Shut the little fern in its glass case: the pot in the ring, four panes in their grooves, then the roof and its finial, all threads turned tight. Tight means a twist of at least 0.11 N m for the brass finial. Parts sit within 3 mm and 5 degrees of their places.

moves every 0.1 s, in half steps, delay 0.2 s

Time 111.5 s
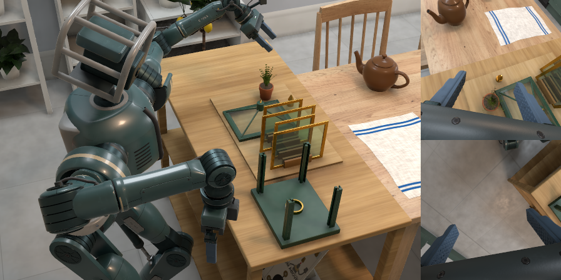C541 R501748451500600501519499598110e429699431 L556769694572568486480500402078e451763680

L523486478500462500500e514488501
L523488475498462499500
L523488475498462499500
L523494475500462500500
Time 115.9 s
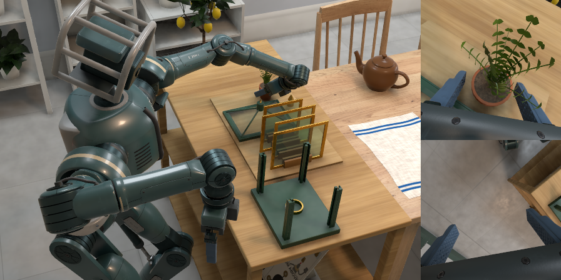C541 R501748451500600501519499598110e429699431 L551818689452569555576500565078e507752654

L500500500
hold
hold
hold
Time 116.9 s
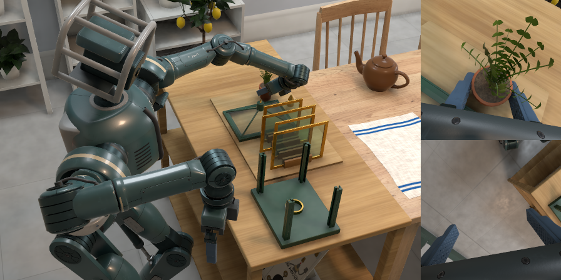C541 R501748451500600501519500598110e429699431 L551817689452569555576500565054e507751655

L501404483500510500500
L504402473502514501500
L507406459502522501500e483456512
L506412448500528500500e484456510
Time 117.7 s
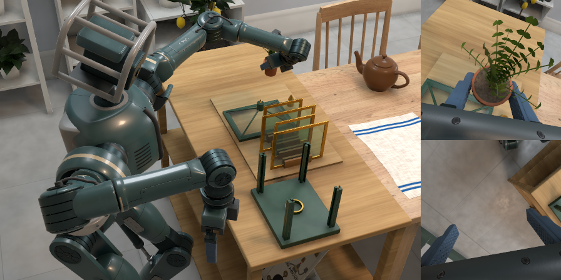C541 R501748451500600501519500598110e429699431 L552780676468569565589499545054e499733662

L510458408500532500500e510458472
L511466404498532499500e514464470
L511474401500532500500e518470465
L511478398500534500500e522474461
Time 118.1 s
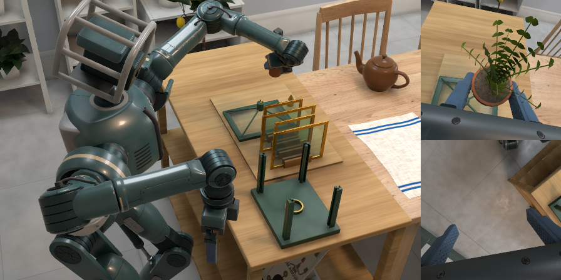C541 R501748451500600501519500598110e429700431 L554769656485568571598500521054e499722657

L510482395499534502500e523476456
L510486395500532500500
L510492395500532500500
L513494395498534499500e521472442
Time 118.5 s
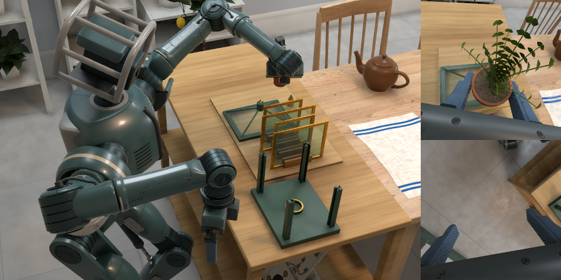C541 R501748451500600501519500598110e429699431 L557764634504568573600500495054e504716648

L510498395497534500500e516464433
L509500394500532500500e516472433
L510502395500532500500
L512508394500534500500
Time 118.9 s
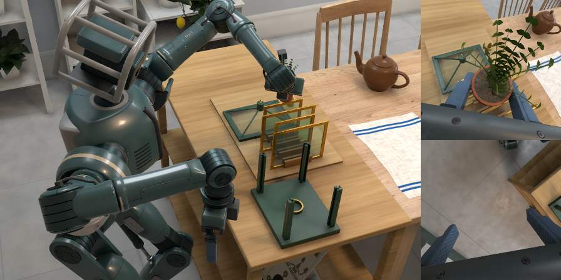C541 R501748451500600501519500598110e429699431 L559763608524568569595500468054e510708631

L512514394500534500500
L509520394498534499500
L509526397498534499500
L509532399500532500500
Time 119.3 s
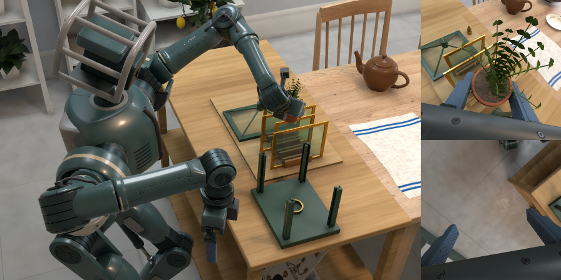C541 R501748451500600501519500598110e429699431 L562765584541568561583500445054e514709617

L508544401500532500500e513516436
L509554407498534499500e512522440
L507566418500534500500e516534451
L507578428499532502500e520550462
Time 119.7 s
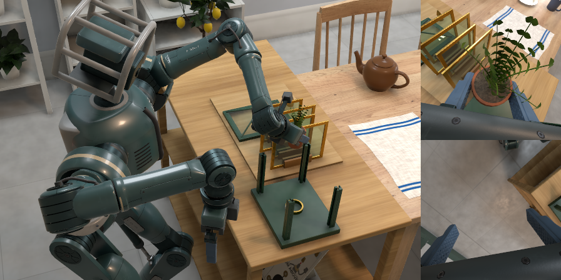C541 R501748450500600501519500598110e429699431 L563773561555568549567500426054e518713603

L504588441497526500500
L503592456498520499500
L503586474500514500500
L501574486500510500500
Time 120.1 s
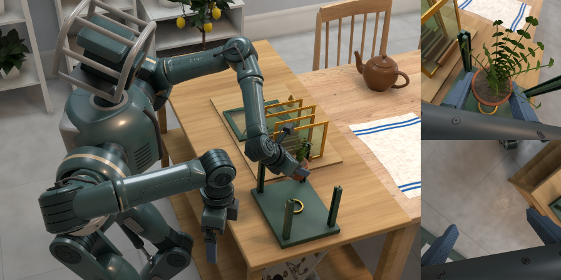C541 R501748451500600501519500598110e429699431 L565791547564569535549499413054e521724594

L499554494
L498534499
L500516500
hold
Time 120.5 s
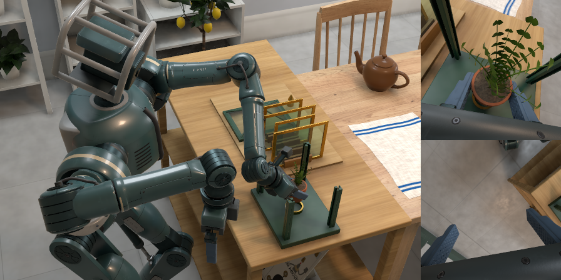C541 R501748451500600501519500598110e429699431 L565805544566568532544499410054e523731592

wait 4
L499500502
hold
hold
L500498500
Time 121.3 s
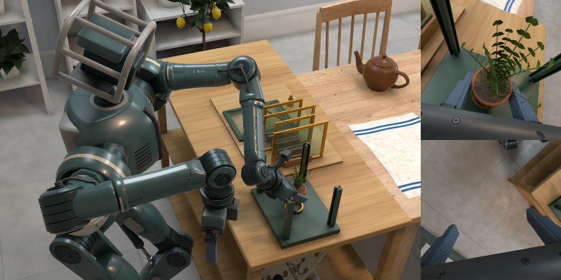C541 R501748451500600501519499598110e429699431 L565807544566568532544499410054e523732591

hold
L500500500
L500504500
L500508500
L498510499
L498512499
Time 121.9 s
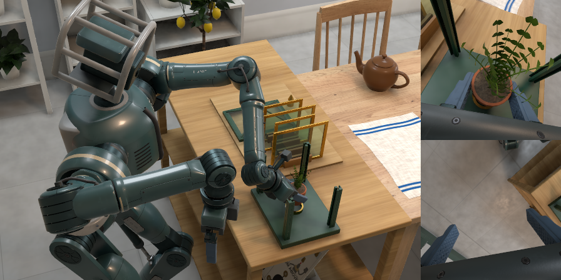C541 R501748451500600501519499598110e429699431 L565808544566568532544499410054e523732591

L500512500
L500510500502500501500
L498510499
L498510499
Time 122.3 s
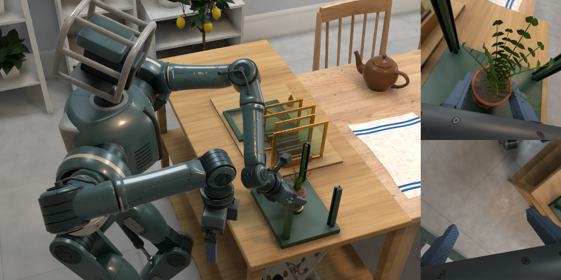C541 R501748451500600501519499598110e429699431 L565810544566568532544500410054e523734591

L500510500
L500510500
L500510500
L500510500
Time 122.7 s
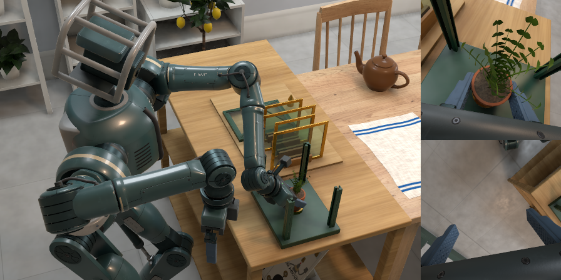C541 R501748451500600501519499598110e429699431 L565813544565569532544500410054e523736590

L499510502
L499508502
L500504500500500500516
hold
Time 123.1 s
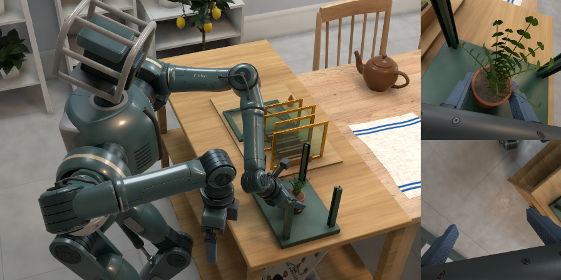C541 R501748451500600501519499598110e429699431 L565815544565568532544500410054e524737589

hold
hold
hold
hold
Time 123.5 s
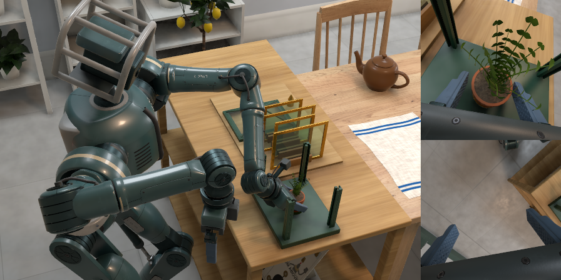C541 R501748451500600501519499598110e429699431 L565815544565568532544500410070e524738589

L489488494
L478476490
L464464484e493470489
L458454479
L451446475
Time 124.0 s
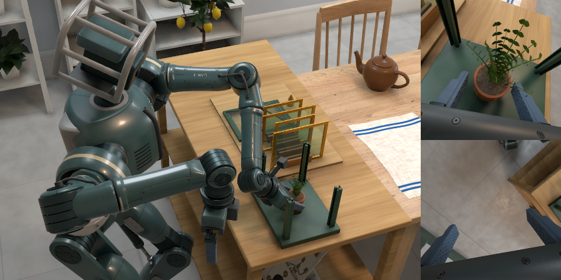C541 R501748451500600501519500598110e429699431 L560811542565568532544500410070e523734588

L446442474497500503500
L441434475495502509500
L438428478493502515460
L439422489492502519460
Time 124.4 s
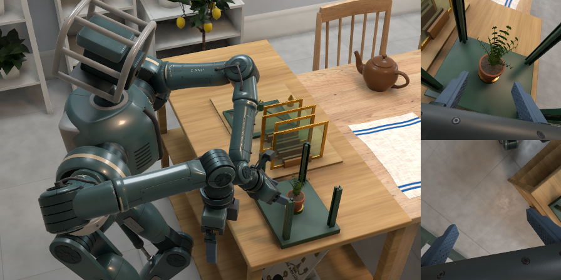C541 R501748450500600501519499598110e429699431 L548798536564571530543500410070e521726587

L448420504490504522460
L472428531488504524468
L496438556490504525500
L520456573491504524500
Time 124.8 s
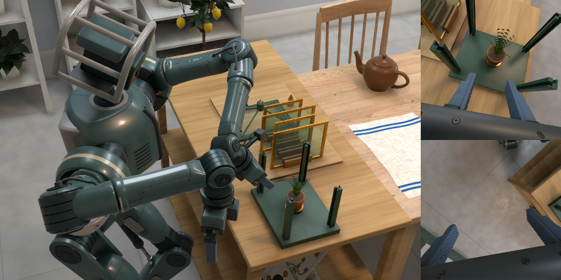C541 R501748450500600501519499598110e429699431 L538782536554581524541499409044e519719592

L537474581491502524500
L547488585490502525500
L550496584490504525500e483520600
L553500584490504525500
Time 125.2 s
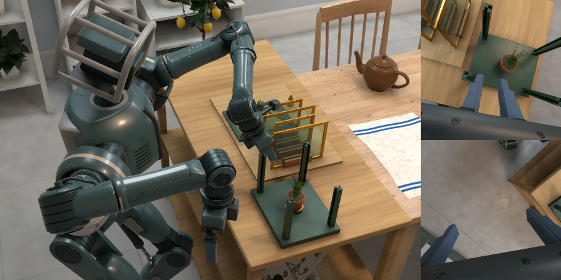C541 R501748451500600501519499598110e429699431 L543774552539591516539500408025e519717615

L554502583491504524500
L554504583491504524500
L554506583491504524500
L552508581491504524500
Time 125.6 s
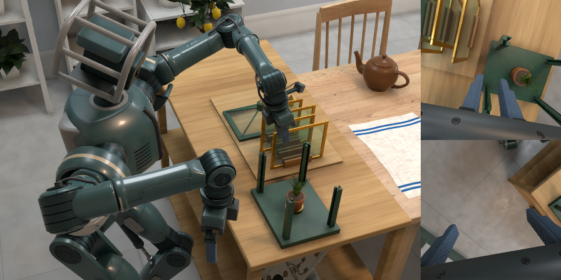C541 R501748451500600501519499598110e429699431 L556774573519598506535499406025e514724638

L551512577492504522500
L547518569495502516500
L539522557498502509500
L524524537499502504500
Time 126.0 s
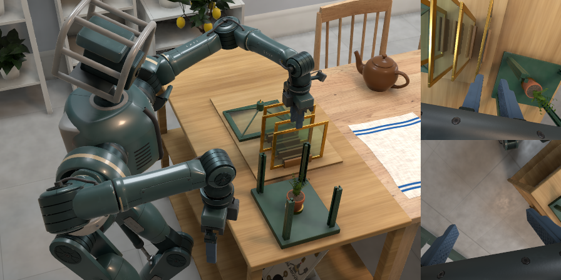C541 R501748451500600501519499598110e429699431 L566776588504600500533499406025e513729642

L512520520
L505512507
L502504501
hold
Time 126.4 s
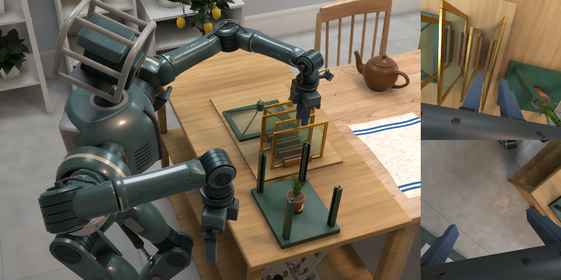C541 R501748451500600501519499598110e429699431 L571781595500600499532499405025e513732644

hold
L501516498
L501534498
L500550500
L500554500
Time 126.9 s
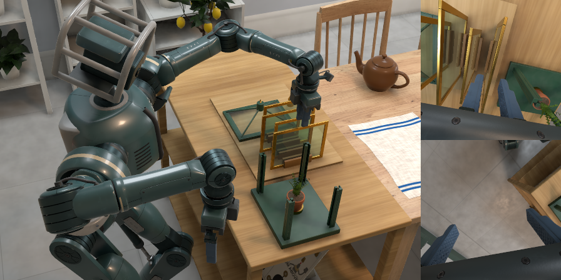C541 R501748451500600501519499598110e429699431 L571782595501600499532499405025e513733644

L498546499e502510501
L498534499
L500518500
hold
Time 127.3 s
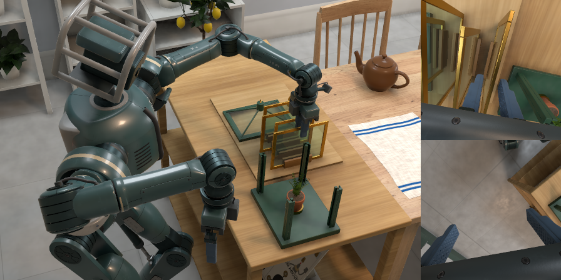C541 R501748451500600501519500598110e429699431 L571794595500600500532499405025e514737644

hold
L500498500502500501475
hold
L500500500
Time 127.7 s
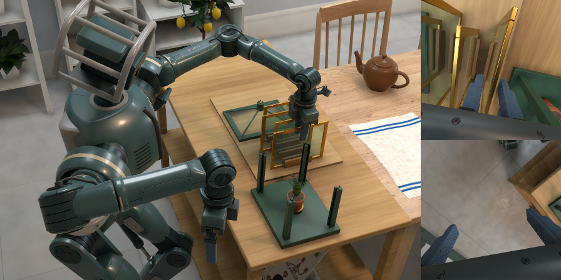C541 R501748451500600501519499598110e429699431 L571795595501600500532499405025e514737644

hold
hold
hold
hold
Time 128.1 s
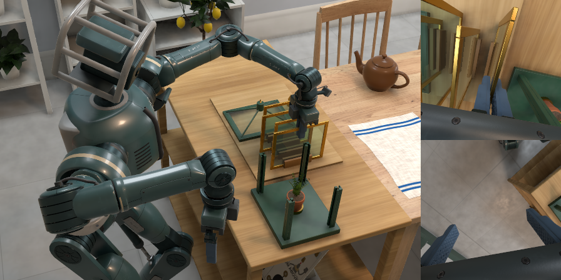C541 R501748451500600501519499598110e429699431 L571795595500600500532500405005e514737644

hold
L500484500
L500464500
L500440500
L498426499
L498412496500510500500
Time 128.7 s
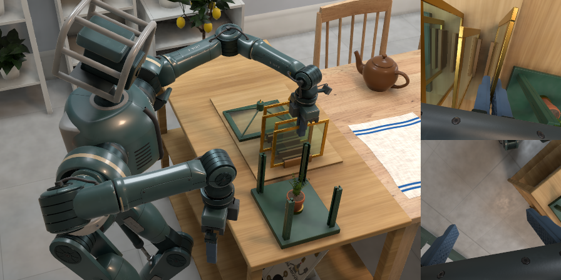C541 R501748451500600501519499598110e429699431 L571790595500600500532500405005e513735644

L498406493500522500500
L496412489500530500500
L496426486500534500500
L494434482498536499500
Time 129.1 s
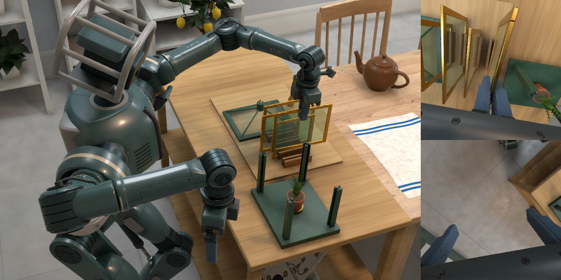C541 R501748451500600501519500598110e429699431 L570774595500600500525500403005e513729642

L491436480498536499500
L487438474500536500500
L485444467500536500500e501468473
L483448461500536500500e496460471
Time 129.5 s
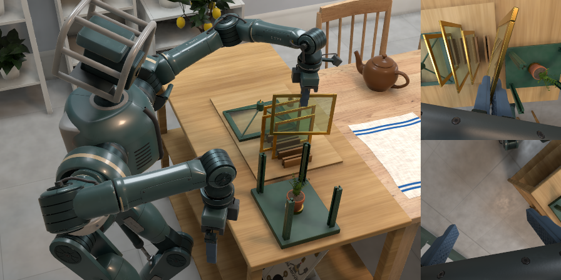C541 R501748451500600501519500598110e429699431 L569759591500600499498499400005e514723638

L481450456500536500500e494460469
L479456452500534500500e492460468
L478464448500534500500e494464467
L477472445500536500500
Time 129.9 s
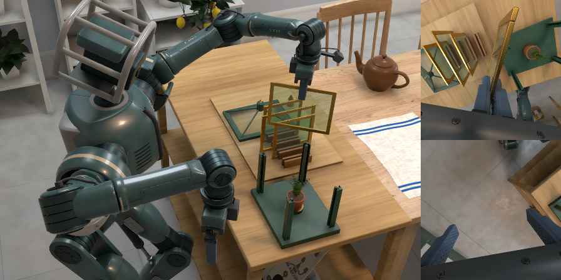C541 R501748451500600501519500598110e429699431 L565747583500600500470500405005e513716632

L476476444500536500500
L473482442498536499500
L471486440498536499500e495476468
L472490439500536500500e495476462
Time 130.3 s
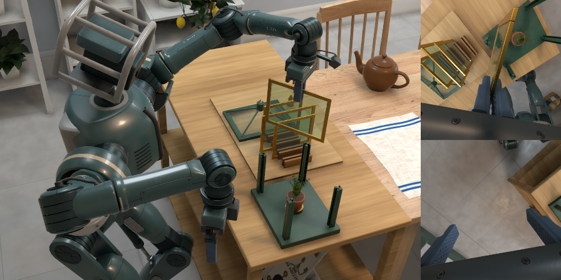C541 R501748451500600501519500598110e429699431 L559740569500600500443500418005e513710623

L474492440500536500500e500486462
L474496440500536500500
L474498440500536500500
L472502439500536500500
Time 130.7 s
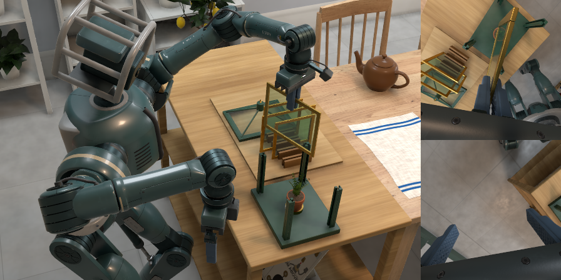C541 R501748450500600501519500598110e429699431 L553738556500600500422500437005e513706614

L471508438500534500500
L474522443500528500500
L478534451500520500500
L486536470500512500500
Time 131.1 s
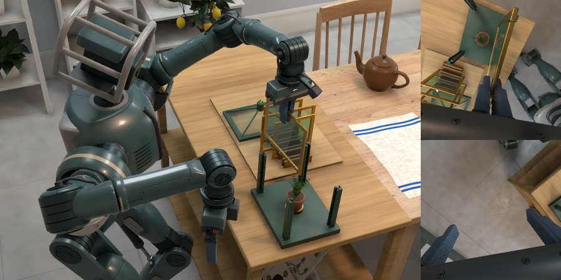C541 R501748450500600501519500598110e429699431 L547740542500600500408500460005e514707606

L494528488
L498514499
hold
L500498500
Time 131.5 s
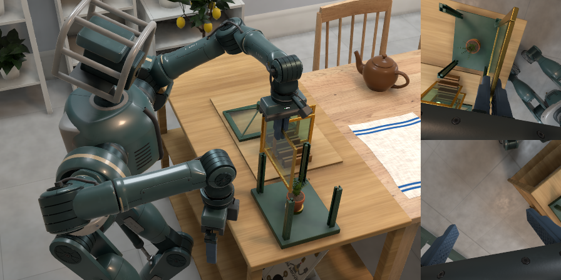C541 R501748450500600501519499598110e429699431 L545747537500600500405501467005e516709604

hold
L500500500
L500510500
L499520502499500502500
L499522502
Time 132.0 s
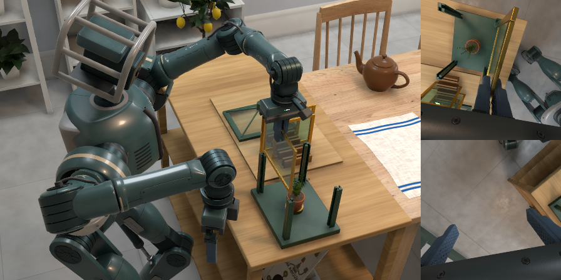C541 R501748451500600501519499598110e429699431 L545749536500600500406500467005e516710604

L500518500
L500516500
L500518500
L500532500
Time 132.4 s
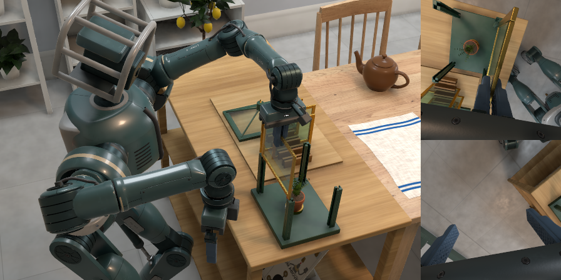C541 R501748451500600501519499598110e429699431 L545753537500600499406499467005e517711605

L498548499
L500566500
L500576500e511526509
L500582500e511528506
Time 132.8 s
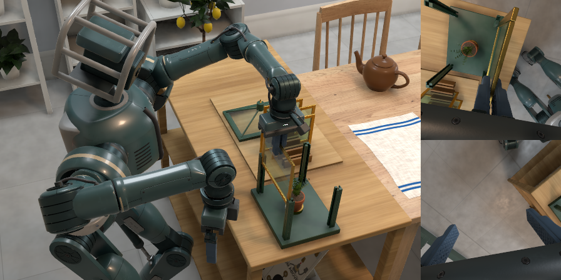C541 R501748451500600501519499598110e429699431 L545764537500600500406500467005e519716607

L500580500
L499576502
L499570502
L500554500
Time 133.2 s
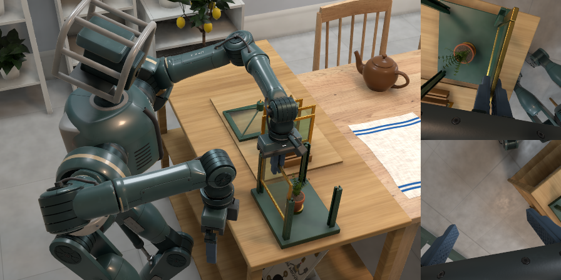C541 R501748450500600501519499598110e429699431 L545782537500600499406500467005e522723608

L500536500
L500522500
L499514502
L500506500
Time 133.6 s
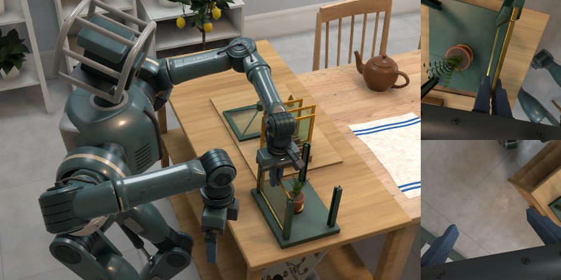C541 R501748450500600501519499598110e429699431 L545791537500600500406500467005e523727608

L500502500500500500520
hold
hold
hold
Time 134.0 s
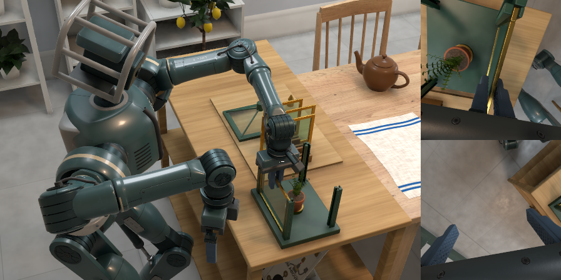C541 R501748451500600501519499598110e429699431 L545793537500600500406500467014e523728608

hold
hold
L500484500
L500464500
L500446500
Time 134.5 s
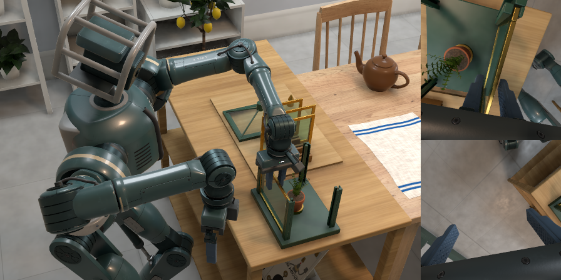C541 R501748451500600501519499598110e429699431 L545792537500600500406500467025e523728608

L502436504
L508438522500492500500
L513450541500480500500
L517466549500472500500
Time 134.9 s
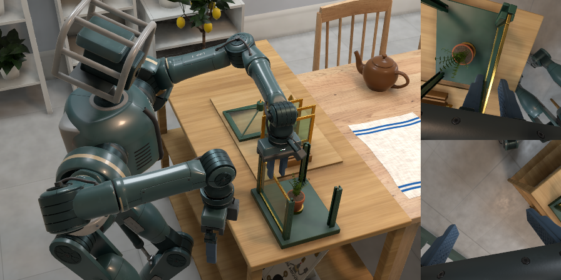C541 R501748450500600501519499598110e429699431 L545780538500600499406500467025e522724609

L515480551500468500500e488482537
L515490551502464501500
L517492549500464500500
L518496551500464500500
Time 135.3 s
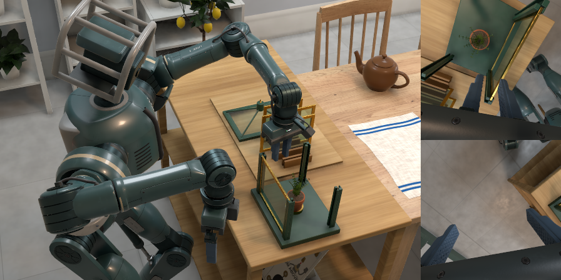C541 R501748450500600501519499598110e429700431 L549773550500600499417499444025e519719619

L517496552500464500500
L515498551502464501500
L517500549503464500500
L517500549501464498500
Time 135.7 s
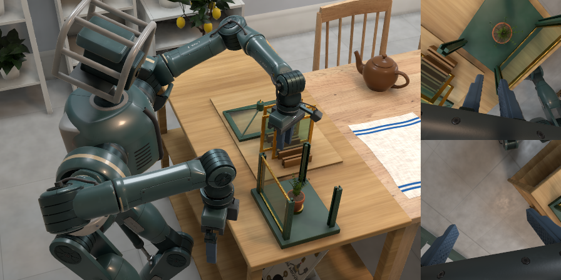C541 R501748451500600501519499598110e429700431 L553772561500600499436499423025e516719627

L517500552500464500500
L517500552500464500500
L517502549500464500500
L517502549500466500500
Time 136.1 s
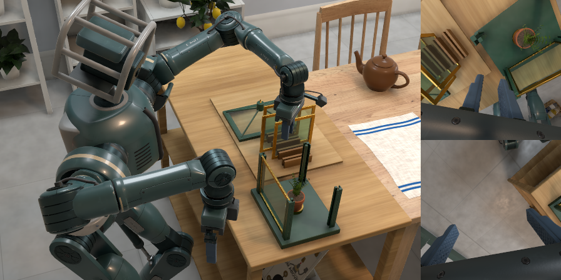C541 R501748451500600501519499598110e429700431 L556772572500600499460499408025e514720635

L517504552500464500500
L517504552500464500500
L515504551500464500500e487498523
L517506549503464500500
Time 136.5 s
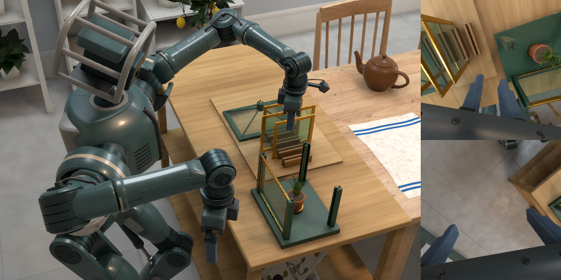C541 R501748451500600501519499598110e429700431 L560773582500600499483499401025e512721640

L517506549501464498500
L517508549500466500500
L515510551500466500500
L517518552500470500500
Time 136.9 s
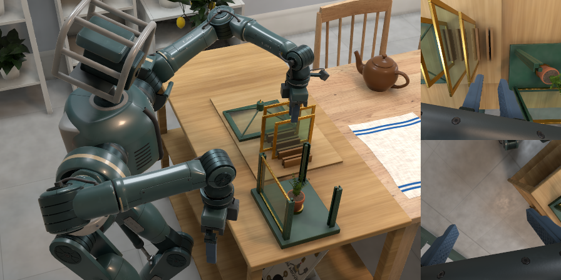C541 R501748450500600501519499598110e429699431 L563774593501600499511499401025e509721645

L517524549500476500500
L511526537500484500500
L506522521
L502514507
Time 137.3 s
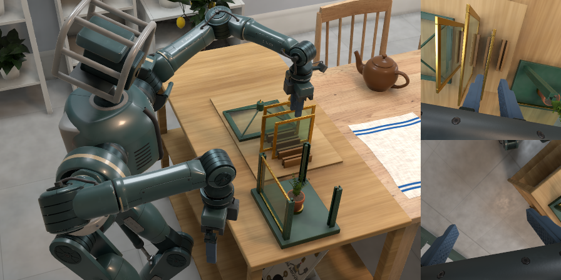C541 R501748451500600501519499598110e429699431 L567779605500600499532499405025e506725650

hold
L500500500
hold
L500502500
L500516500
L500532500
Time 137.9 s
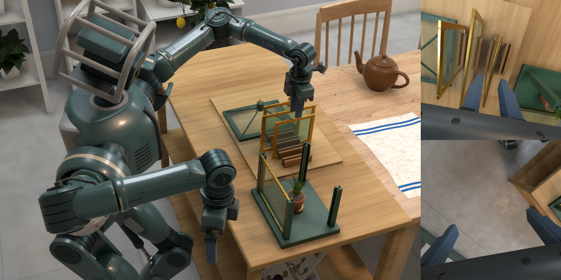C541 R501748451500600501519499598110e429699431 L567781606501600499532499405025e506725651

L500546500502498501500
L500552500
L501546498501500498500
L500534500
